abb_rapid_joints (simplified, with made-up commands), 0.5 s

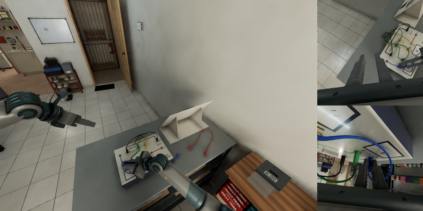R joints 15 9 -45 106 -144 54 159, 509 157 73, 33 78 -54, -92 39 -1, 11. L joints 79 69 -73 126 74 -67 -150, 596 303 349, 50 -27 -82, -48 -88 0, 28. Torso joints 846. Base. Camera 140 -7 767, 81 -8 -58, -10 -99 0
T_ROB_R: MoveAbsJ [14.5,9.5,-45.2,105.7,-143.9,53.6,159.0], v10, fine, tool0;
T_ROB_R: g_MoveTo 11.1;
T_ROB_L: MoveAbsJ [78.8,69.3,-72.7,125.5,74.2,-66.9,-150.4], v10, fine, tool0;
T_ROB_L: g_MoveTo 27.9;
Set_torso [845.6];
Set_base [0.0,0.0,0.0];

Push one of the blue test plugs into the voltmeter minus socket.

T_ROB_R: MoveAbsJ [12.8,7.7,-42.6,106.1,-144.0,55.5,156.3], v30, fine, tool0;
T_ROB_R: g_MoveTo 26.1;
T_ROB_L: MoveAbsJ [78.9,69.3,-72.6,125.5,74.3,-67.0,-150.4], v10, fine, tool0;
Set_base [-0.1,0.2,0.0];
